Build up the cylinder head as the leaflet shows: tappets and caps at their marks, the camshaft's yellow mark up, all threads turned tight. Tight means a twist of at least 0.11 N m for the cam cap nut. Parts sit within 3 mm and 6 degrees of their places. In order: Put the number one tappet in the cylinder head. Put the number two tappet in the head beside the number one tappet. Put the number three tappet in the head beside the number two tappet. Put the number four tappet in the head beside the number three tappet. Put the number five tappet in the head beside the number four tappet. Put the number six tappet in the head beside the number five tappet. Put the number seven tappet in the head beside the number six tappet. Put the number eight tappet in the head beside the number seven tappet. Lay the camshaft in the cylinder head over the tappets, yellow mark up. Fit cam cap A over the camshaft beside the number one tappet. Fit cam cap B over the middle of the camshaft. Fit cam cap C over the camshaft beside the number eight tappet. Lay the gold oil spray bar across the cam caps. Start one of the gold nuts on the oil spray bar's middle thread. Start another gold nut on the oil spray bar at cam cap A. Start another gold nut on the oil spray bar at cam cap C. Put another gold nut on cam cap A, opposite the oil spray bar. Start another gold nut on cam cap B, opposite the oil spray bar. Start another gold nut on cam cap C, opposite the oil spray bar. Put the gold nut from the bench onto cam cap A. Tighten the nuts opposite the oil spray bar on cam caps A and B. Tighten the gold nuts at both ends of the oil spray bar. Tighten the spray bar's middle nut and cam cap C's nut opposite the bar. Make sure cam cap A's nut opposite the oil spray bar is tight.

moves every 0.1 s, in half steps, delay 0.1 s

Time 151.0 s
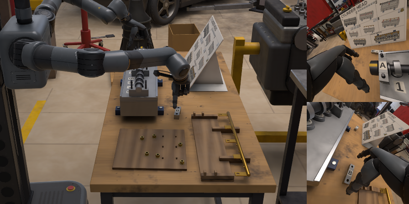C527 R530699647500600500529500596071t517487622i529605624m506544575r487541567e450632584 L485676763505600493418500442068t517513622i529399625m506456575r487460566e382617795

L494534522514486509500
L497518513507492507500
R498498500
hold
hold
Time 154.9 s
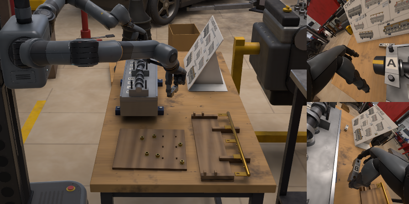C527 R524686654501600500554500584050t516502624i528592626m506544564r487542557e445620579 L485680766500600500423500436068t517513622i529399625m506456575r487460566e386618795

R462454534500538502500e480444502
R463456536500540500500
R461454539500542500500
R457452541500546502500
R451448549500552502500
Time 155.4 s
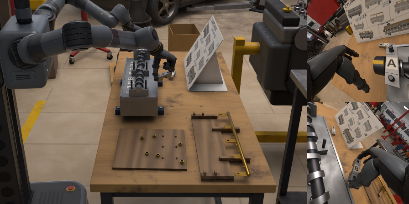C527 R512672666500600500584500554050t516502624i528592626m506545563r486542557e440605580 L485680766500600500423500436068t517513622i529399625m506456575r487460566e386618795

R442446557500558500500
R432446565500562500500e504450558
R427450570500560502500e503446575
R430464567500552500500t504519501
R440484557498540500500
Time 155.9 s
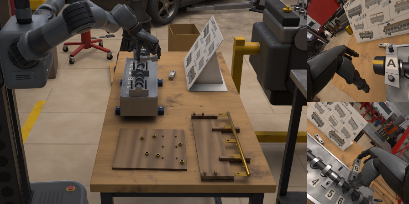C527 R494659683500600501600499504050t516502624i528592626m506545563r486542557e440593596 L484680766500600500423500436068t517513622i529399625m506456575r487460566e386618795

R461508539500528502500
R480524521500518502500
R491520506
R496508501500502500500
hold
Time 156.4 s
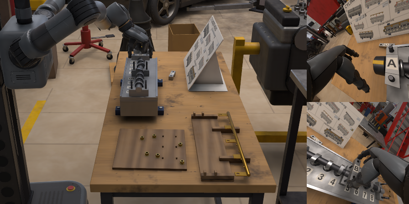C527 R488662689500600501599500489050t517501624i528592626m506545563r486542557e442591605 L485680766500600500423500436068t517513622i529399625m506456575r487460566e386618795

hold
R500504500
R502512498
R500514498
R500512500
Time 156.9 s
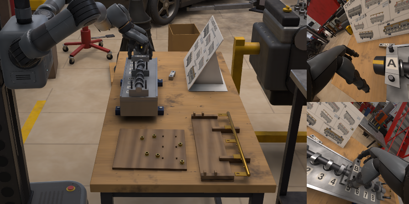C527 R488665689500600501599500489050t517501624i528592626m506545563r486542557e443592605 L485680766500600500423500436068t517513622i529399625m506456575r487460566e386618795

R500512500
R500514500
R498510500
hold
hold
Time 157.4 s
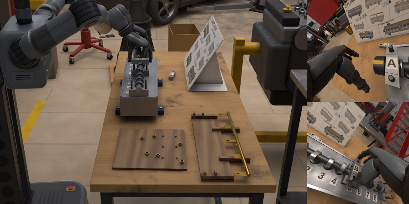C527 R488667689500600501599500489050t517501624i528592626m506545563r486542557e444593605 L485680766500600500423500436068t517513622i529399625m506456575r487460566e386618795

Rt501519500
R500502500
R500516500e501500506
R500530498
R500528498
R500522498
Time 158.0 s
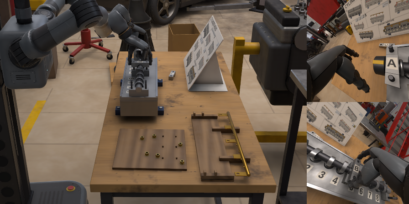C527 R488672689500600501599500489050t516502624i528591626m506545563r486542557e445595606 L485680766500600500423500436068t517513622i529399625m506456575r487460566e386618795

R500512500
R500508500
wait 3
R500502498t502510501i499490501
Rt501500500i500499500
R500502498500502500500t500499500i500501500
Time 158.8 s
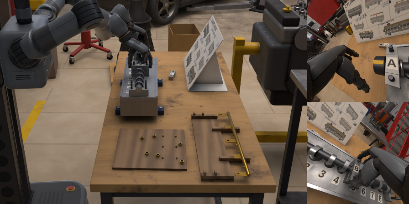C527 R488674689500600501599500489051t516501624i528592626m506545563r486542557e445596606 L485680766500600500423500436068t517513622i529399625m506456575r487460566e386618795

Rt499499500i500501500
R500500500500500500500t499498500i500502500
Rt499498500i500502500
Rt501491499i501508499m500499504r500499504
Rt501490498i501510498m500500506r500498506
Rt501492498m500500506r500498507
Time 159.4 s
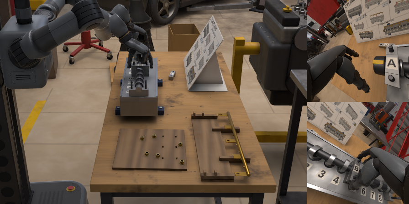C527 R489675689500600501599500488062t516493624i528599625m506544565r487542559e446596607 L485680766500600500423500436068t517513622i529399625m506456575r487460566e386618795

Rm500500506r500499505
Rm500500505r500500504
Rm500500504
R500490500t500499500 L500490498500498500500
R500466500r500500501 L502466498500490500500
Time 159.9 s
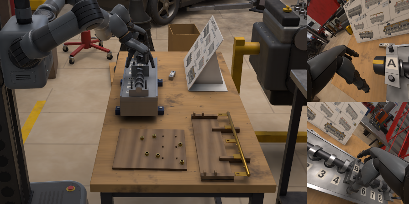C527 R488674689500600501599500488070t516488622i529605623m506544574r487540566e445595606 L485680766500600500423500436068t517513622i529399625m506456575r487460566e386618795

R503448487 L505442497500480500500
R512442461e475478460 L513424495500470500500
R523446434e469482439 L536424486500458500500
R534454409e465494421 L568442474500448500500
R541462393m500500501e461502412 L593480467500444500500
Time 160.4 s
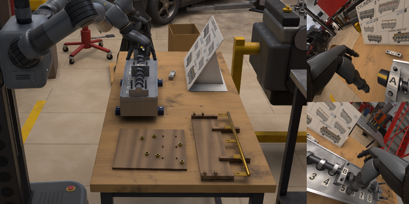C527 R492661679501600501599499488071t516487622i529605623m506544574r487540567e438591593 L490663765501600499444500417068t517513622i529399625m506456575r487460566e401616791

R542466389e458508415 L601526463502442500500
R541468390e455514421 L593562467502448500500
R539468392e455516430 L584580470502460500500
R539466392e456518437 L572588475502474500500
R539468390e458518445 L563592479
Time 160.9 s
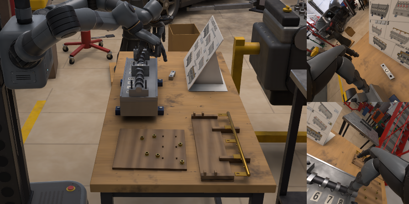C527 R503651648500600501599500488071t516487622i529605623m506544575r487540567e426595572 L515675755500600499486499401068t517513622i529399625m506456575r487460566e431625770

R539470390e460520453 L552588483500498498500
R539470390e463518461 L538578488
R539472392e469518468 L525566495
R538474396e475514477 L514554499
R534476407 L506536499
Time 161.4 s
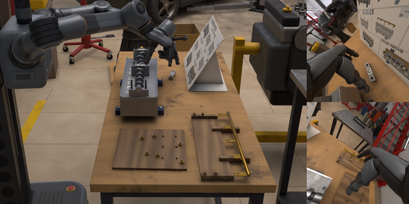C527 R513644618500600501599500488071t516487622i529605623m506544575r487540567e417600562 L526696751500600499489499401068t517513622i529399625m506456575r487460566e439635760

R529478421 L502516500
R522482436 L500504502
R517488452
R512492469
R505496487
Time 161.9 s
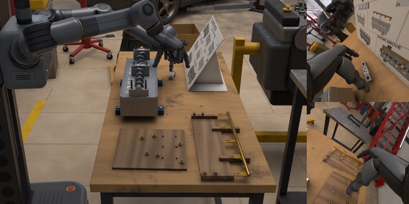C527 R520639599500600501599500488071t516487622i529605623m506544575r487540567e415602560 L526699751500600499489499401068t517513622i529399625m506456575r487460566e439637760

hold
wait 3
R500500500
hold
L498510500
L498526500502502500500
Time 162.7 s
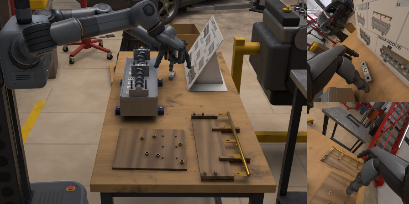C527 R520639598500600501599500488071t516487622i529605623m506544575r487540567e415602560 L527699751500600499489499401068t517513622i529399625m506456575r487460566e439637760

L498538502
L500540502500502500500
L500536500
L500530500
L498520500
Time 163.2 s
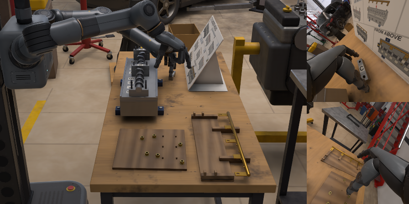C527 R520639598500600501599500488071t516487622i529605623m506544575r487540567e415602560 L526709751500600500487500401068t517513622i529399625m506456575r487460566e439642759

hold
hold
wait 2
Lt500497501i500501500
Lt500492502i500507500
Lt500489502i499510500
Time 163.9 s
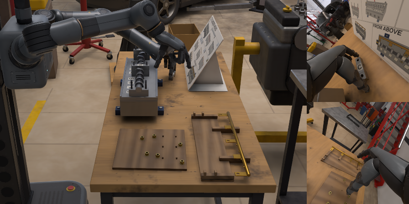C527 R520639598500600501599500488071t516487622i529605623m506544575r487540567e415602560 L526710752500600500487500401066t517511622i528401626m506456575r487460566e439642759

Lt500489501
Lt500491500i500504499
Lt500496501i500502501
Lt500489501i499511501m500500497r500500498
Lt501482502i499519501r500500497
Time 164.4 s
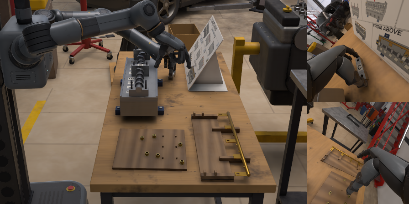C527 R520639598500600501599500488071t516487622i529605623m506544575r487540567e415602560 L526710752500600500487500401052t517501624i528408626m506456575r487460566e439642759

Lm500500497
Lt502482501i499519500m500500497r500500497
Lm500500497r500500497
Lt502482500m500500497
Lm500500497r500500497
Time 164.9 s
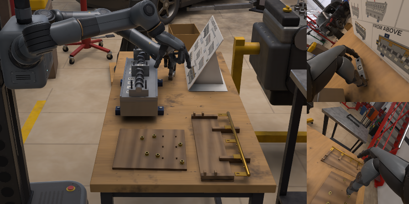C527 R520639598500600501599500488071t516487622i529605623m506544575r487540567e415602560 L526710752500600500487500401050t516499624i528409626m506456569r487460561e439642759

hold
Lt503482501m500500497r500499497
hold
L500494500
L500472500m500499498r500499499e497480505
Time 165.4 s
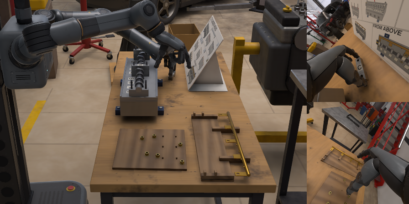C527 R520639598500600501599500488071t516487622i529605623m506544575r487540567e415602560 L526710752500600500487500401050t516499624i528409626m506456565r487459557e439642759

L505448493500502500500e498470502
L518436470500508500500e511470483
L527436443500516500500
L517436415500524500500
L499438396500530500500
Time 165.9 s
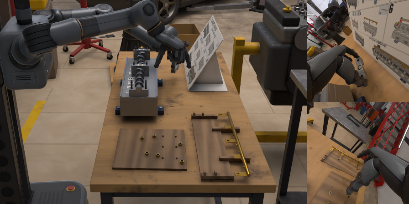C527 R520639598500600501599500488071t516487622i529605623m506544575r487540567e415603560 L530694740500600500476500403050t516499624i528409626m506455564r487458557e441635755

L485440387500536500500e505468487
L479442386500538500500e503468487
L473446387500538500500e503466485
L469450388500540500500
L468450386500542500500
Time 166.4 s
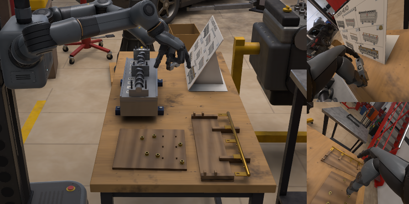C527 R520639598500600501599500488071t516487622i529605623m506544575r487540567e415602560 L524679709501600500443501418050t516499624i528409626m506455564r487458557e442626751

L464452387500544500500
L461454388500544500500e505474474
L459454388498542500500e504470471
L456458387498542502500
L452462387500542502500
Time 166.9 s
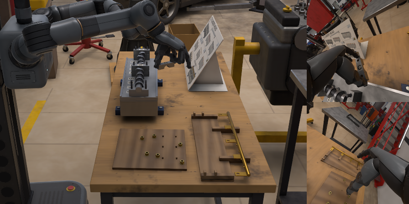C527 R520639598500600501599500488071t516487622i529605623m506544575r487540567e415602560 L513667678501600500415501447050t516499624i528409626m506455564r487458557e444620744

L450464388500540500500
L446468389500538500500e505482454
L442474396500534500500t504482501r500499500e503482454
L439482402498530500500e503488454
L441496420498524500500e503496463
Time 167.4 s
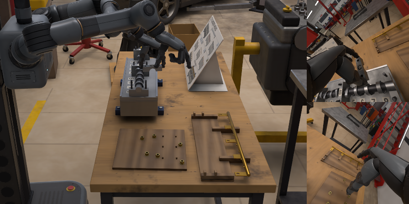C527 R520639598500600501599500488071t516487622i529605623m506544575r487540567e415602560 L498659648501600500402501479051t518500624i528409626m506455564r486457557e445616731

L447508441500518500500e502500471
L456516464500514500500e501504487
L466518483498510500500
L483512495
hold
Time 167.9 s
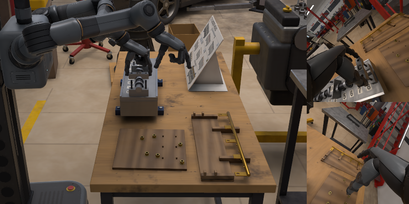C527 R520639598500600501599500488071t516487622i529605623m506544575r487540567e415602560 L487663639501600500400501490051t518500624i528409626m506455564r486457557e445616728

hold
Lt501482501
L500500500
L502502500
L502506500
L500510500
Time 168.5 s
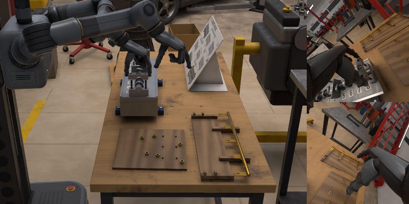C527 R520639598500600501599500488071t516487622i529605623m506544575r487540567e415602560 L487663639501600500400501490051t517500624i528409626m506455564r486457557e445617728

L500512500498500498500
L500514500
L500512502500500500500
hold
hold
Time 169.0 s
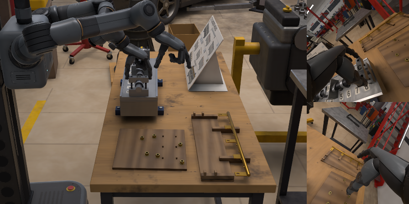C527 R520639598500600501599500488071t516487622i529605623m506544575r487540567e415602560 L488667639501600499401501490051t517500624i528409626m506455564r486457557e446619728

L498500500
hold
L500506500
L500520500
L500530500
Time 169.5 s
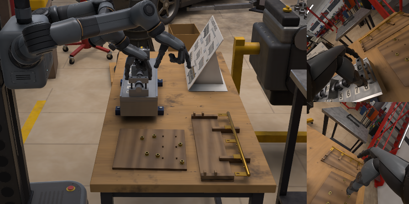C527 R520639598500600501599500488071t516487622i529605623m506544575r487540567e415602560 L487667639501600499401501490051t517500624i528409626m506455564r486457557e446619728

L500526500
L498518500
L498512500
hold
L500502502
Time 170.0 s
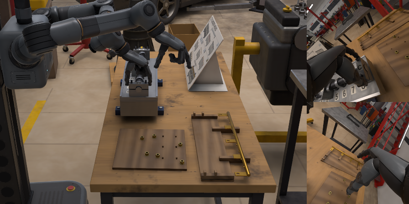C527 R520639598500600501599500488071t516487622i529605623m506544575r487540567e415602560 L487673639501600499401501490051t517500624i528409626m506455564r486457557e446622728

hold
hold
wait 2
L500500500t502484501i499516500
Lt500494501i499507501
Lt500501500i500499500
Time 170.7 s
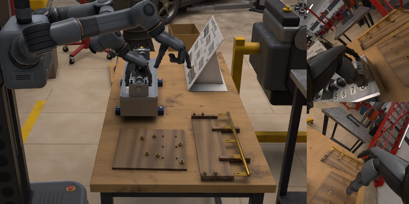C527 R520639598500600501599500488071t516487622i529605623m506544575r487540567e415602560 L488674639501600499401501490051t517500624i528409626m506455564r486457557e447622728

Lt500501500i500499500
Lt500501500i500498500
Lt500502500i500498500
Lt500504500i500496500m500500501
L500492500t500509498i501490498m500501505r500501504
L500472500t500508498i501491498m500500506r500503506
L498454500t500506498i501493498m500500506r500502507e495474503
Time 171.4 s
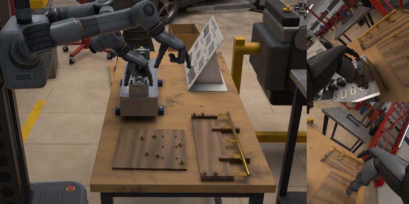C527 R520639598500600501599500488071t516487622i529605623m506544575r487540567e415602560 L488672639501600499401501490063t517508623i528400625m506456567r487458559e446621728

L498444500m500500506r500501505e494468499
L500444500m500501505r500500504
L500454500500500502500t500501500
L500470500
hold
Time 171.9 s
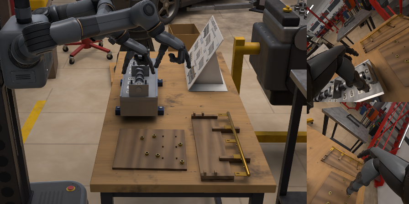C527 R520639598500600501599500488071t516487622i529605623m506544575r487540567e415602560 L487659639500600499400500490070t517513622i529395624m506457574r487460566e445615728

L500496502
hold
hold
B500500501
B500500505
B500500511
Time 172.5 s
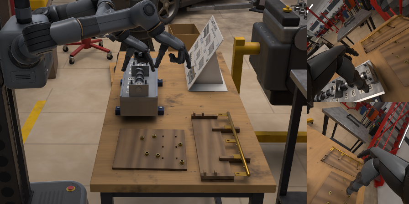C527 R520639598500600501599500488071t516487622i529605623m506544575r487540567e415602560 L487658639500600499400500490070t517513622i529395624m506457574r487460566e445615728

B500500518
B500500525
R501500504 B500500530
L500500502 B500500536
B500500540
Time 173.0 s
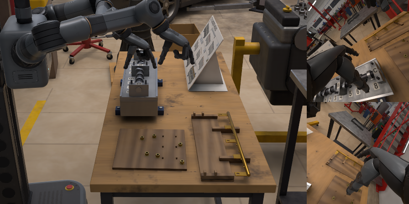C527 R526639612500600501600500496071t516487622i529605623m506544575r487540567e425602566 L489658650500600499402500482070t517513622i529395624m506457574r487460566e439615736

R500498502 B500500546
B500500550
B500500555
R498500502 L499500504 B500500560
B500500565
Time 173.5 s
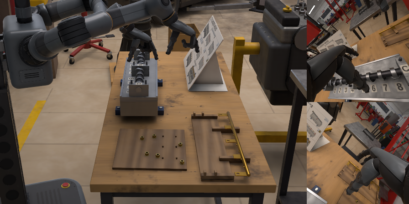C527 R533639645500600501599500515071t516487622i529605623m506544575r487540567e444602582 L491658675500600499407500464070t517513622i529395624m506457574r487460566e424615751

B500500569
B500500572
R498498502 B500500575
B500500578
B500500580
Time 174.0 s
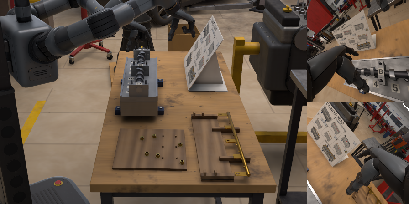C527 R533639693500600501591500541071t516487622i529605623m506544575r487540567e465602609 L484658711500600499420500440070t517513622i529395624m506457574r487460566e399615766

B500500582
B500500584
B500500585
R498500500 B500500586
B500500586
